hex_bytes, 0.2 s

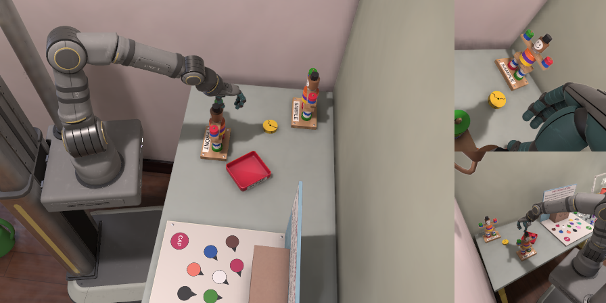R -3 992 850, -3 100 3, 97 2 22, 30, tips 16 22 104, 18 63 105, 3 64 106. Base. Camera 1961, -1 83 56, 100 1 0

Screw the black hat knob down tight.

7AC74A8078008008009397E07E97FB800800800800800800800800800
